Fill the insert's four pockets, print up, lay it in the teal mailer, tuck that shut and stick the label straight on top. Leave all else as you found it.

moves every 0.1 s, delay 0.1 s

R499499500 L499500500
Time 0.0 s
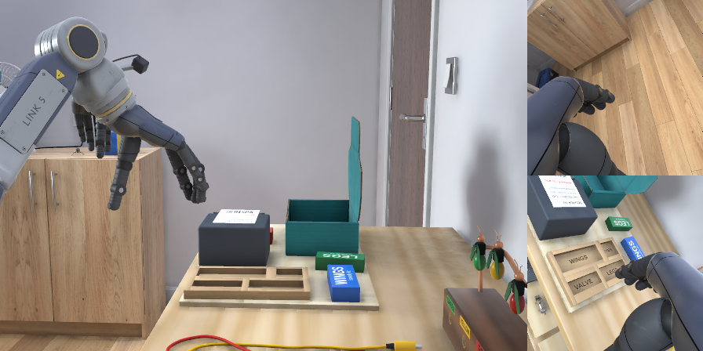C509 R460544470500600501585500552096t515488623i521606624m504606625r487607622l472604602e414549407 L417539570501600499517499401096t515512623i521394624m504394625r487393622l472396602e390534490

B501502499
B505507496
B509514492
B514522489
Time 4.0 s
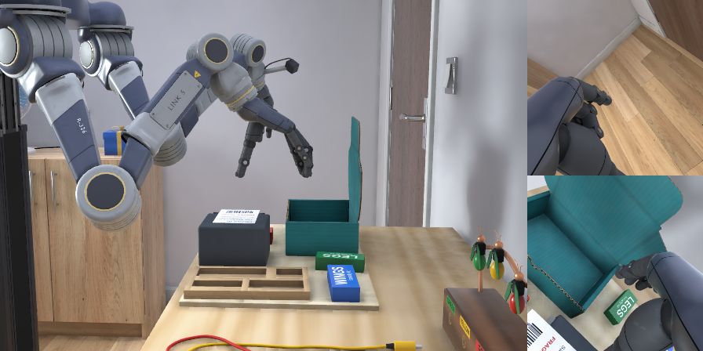C509 R503544533500600501598500517096t515488623i521606624m504606625r487607622l472604602e438549492 L500539642501600499479499402072t515512623i516395624m506457575r490460567l479462563e446534578

Ri498500500m500487500r500495501
Ri496500500m500461491r500472499l501485506 Lr500500499
Ri495500500m501444468r501440477l505454502 Ll500500499
Rm502455454r502443452l507438477
Ri498500500m502479461r505469448l506455454
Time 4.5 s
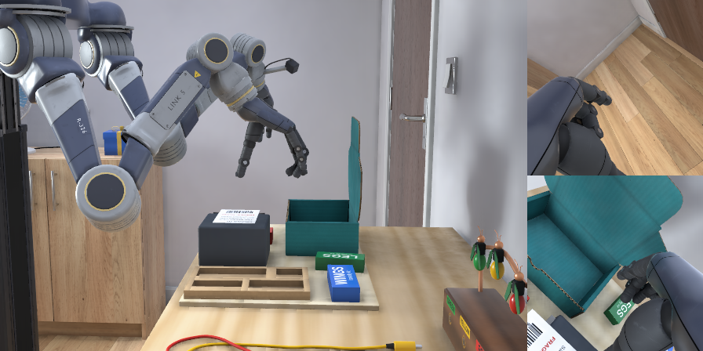C509 R503544533500600501598500517077t515488623i517605624m505554604r485556609l472569608e438549492 L500539642501600498479499402072t515512623i516395624m506456574r490460566l479462561e446534578

Rm501495481r502493473l504484459 Ll500499499
Rr500500493
Rm500500498r500500498l501500497
R499499498501502500500t500506502i500494502m500500499r500501496l501500498 L499500498500502499500t500494501i499511501
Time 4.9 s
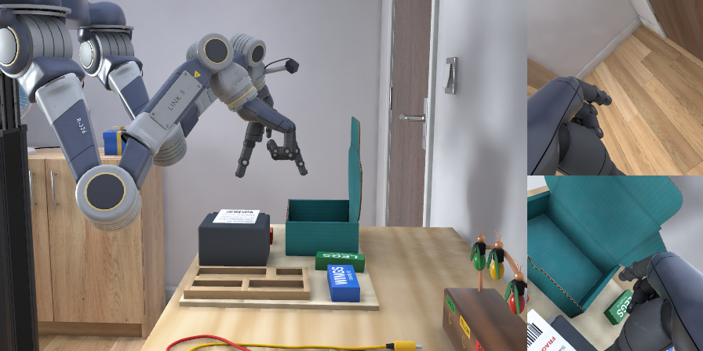C509 R503544533500600501598500517072t515488623i515605624m506543575r490539570l478539562e438549492 L500539642501600499479499402072t515512623i516395624m506456574r490460566l479461560e446534578

R498499492505507501500t500512501i500489501 L501501491499507496500t500488501i499517501
R498498488509511501500t500511501i500488501 L502501485498511493500t500488501i500515501
R498498487510513500500t500511500i500489500 L502501484497514492500t500487500i500506500
R498498488510514500500t500510500i500490500 L502502486497515491500t500497500i500503500
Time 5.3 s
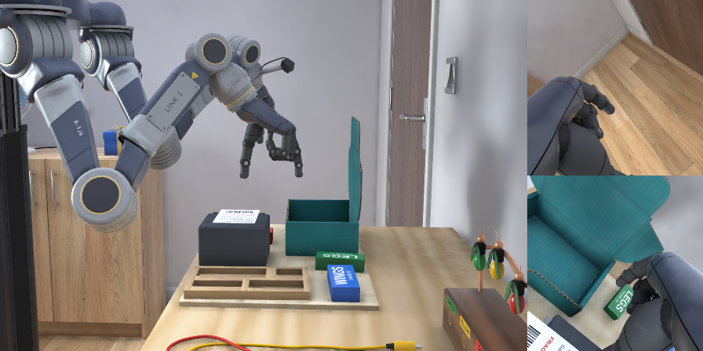C509 R503544530499600508600500508055t515499625i515594626m506543574r490540566l479539560e436550492 L501539639506600497470499405053t515501624i515411625m506456574r490460566l479461560e442536577

R498499489510515500500t500504500i500495500 L502502487496515491500t500490501i501513500m500500499r500500498l500500499
R498499490510515499500t500504500i500496500 L502502488495515492500t500495500i500503500m500500501r500499500l501500500
R498498490510514498500l500500499 L502502489495515492500t500488500i500509500m500500499r500500499l500500499
R497498490510514498500t500509500i500491500m500500498r500500498l500501498 L502501490495515492500t500499499i500496500m500500501r500500501l500500501
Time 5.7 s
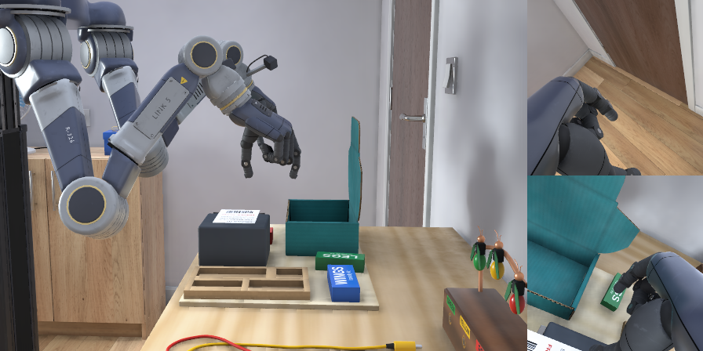C509 R503543525505597526598500483043t515507625i515585626m506543574r490540566l479539560e429555495 L503540631518597487446499416038t515491625i515419625m506457574r490460565l479461559e435541577

R497499490510515497500t500499500i499500500m500501500r499500500l500500499 L501501490494515492500i500496500
R497499490509515496500t500500499m500500501r500500501 L502502490493515493500t500504500
R497499490509514496500t500498500i500504500m500500501l500500501 L502502490493515493500
R497499489509514496500 L503502489493514494500e501500501
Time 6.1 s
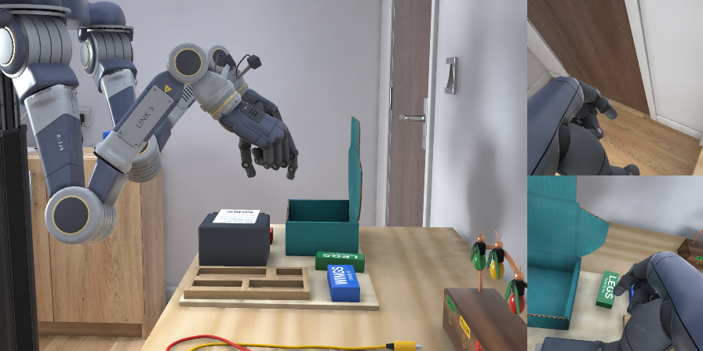C509 R503543521515592537593500463040t515509625i515583626m506544574r490540566l479539559e424558498 L505541626524594475430499429039t515490624i515416625m506457575r490460566l478461560e433543578

R497499488509513495500 L503502488493514494500e503499500
R497499490507510496500 L503502486493515494500e504500502
R498499495503506498500 L504502486493514495500e504500503
R499499499 L504501488494510497500
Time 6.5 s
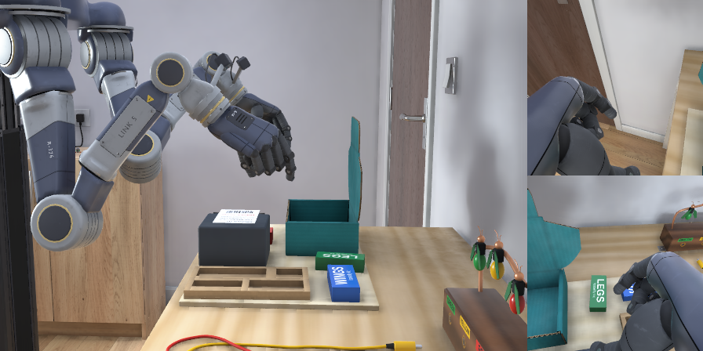C509 R502542516529585545584500446040t515509625i515584626m506544574r490540566l479539560e417561503 L507542619525587458414500449040t515491625i515416625m506457575r490460566l478461560e434543579

L501501494497505498500
hold
L499499500
hold
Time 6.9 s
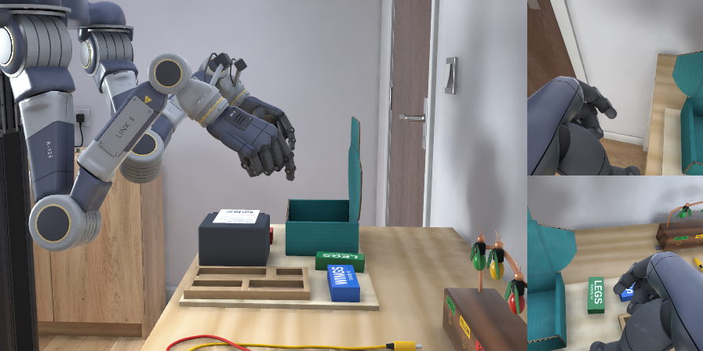C509 R502542516529585544583500445040t515509625i515584626m506544574r490540566l479539560e417561503 L508542616524585453411500455040t515491625i515416625m506457575r490460566l478461560e434543580

hold
hold
R499499501
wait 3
Le498510511
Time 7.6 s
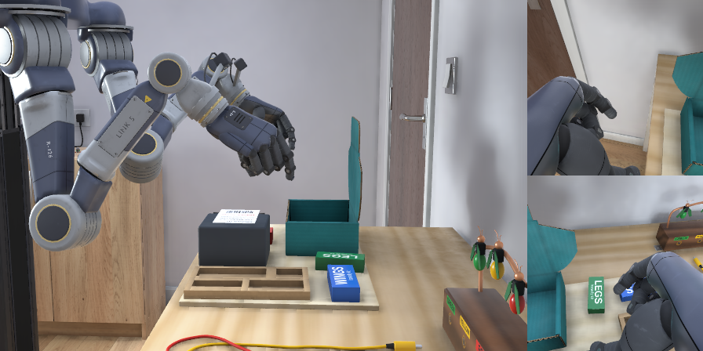C509 R502542516529585544583500445040t515509625i515584626m506544574r490540566l479539560e417561503 L508542616524585453411500455040t515491625i515416625m506457575r490460566l478461560e434543579

Le495521525
Le493524532
Le493522533
Le494518533
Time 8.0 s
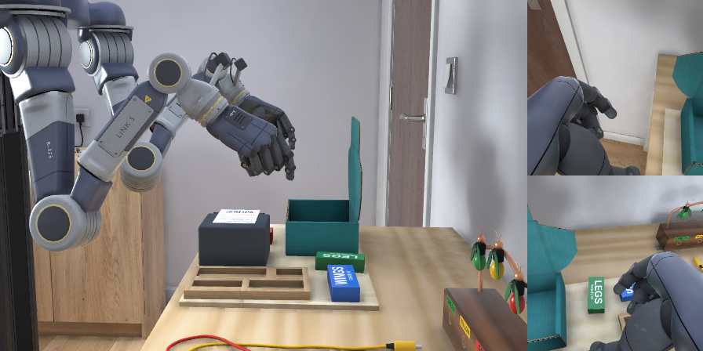C509 R502542516529585544583500445040t515509625i515584626m506544574r490540566l479539560e417561503 L508542616524585453411500455040t515491625i515416625m506457575r490460566l478461560e432551588

Le495515531
Le495512529
Le496510527
Le496508525
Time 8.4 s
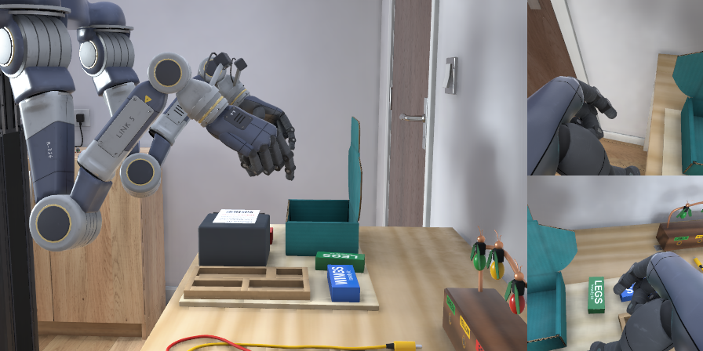C509 R502542516529585544583500445040t515509625i515584626m506544574r490540566l479539560e417561503 L508542616524585453411500455040t515491625i515416625m506457575r490460566l478461560e429559605

Le496506523
Le497505522
Le498504520
Le498503519
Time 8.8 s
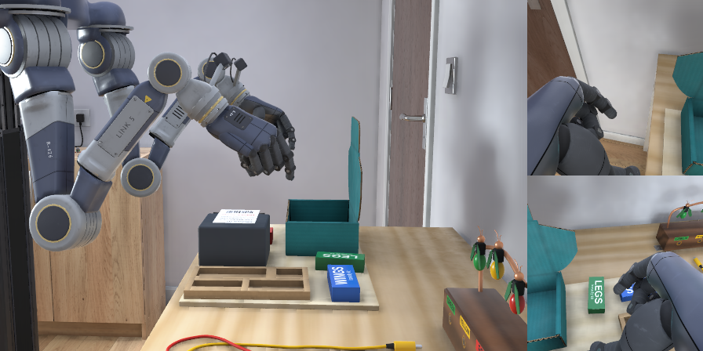C509 R502542516529585544583500445040t515509625i515584626m506544574r490540566l479539560e417561503 L508542616524585453411500455040t515491625i515416625m506457575r490460566l478461560e428561615

Le498502518
Le498501517
L499499501e498501517
Le499501515
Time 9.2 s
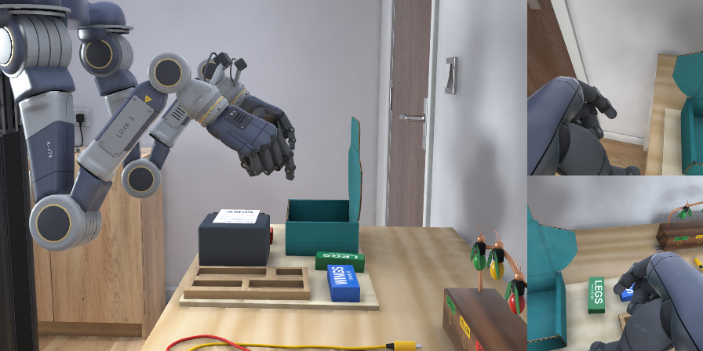C509 R502542516529585544583500445040t515509625i515584626m506544574r490540566l479539560e417561503 L508542616524585453411500455040t515491625i515416625m506457575r490460566l478461560e426562623

hold
hold
hold
L502500493504496500500
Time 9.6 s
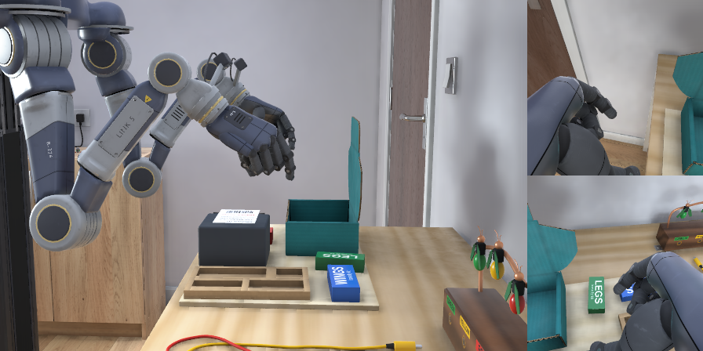C509 R502542516529585544583500445040t515509625i515584626m506544574r490540566l479539560e417561503 L508542616524585453411500455040t515491625i515416625m506457575r490460566l478461560e426562624

L505500487509492499500
L506499484512491499500
L506498485512490499500
L506498485511490499500
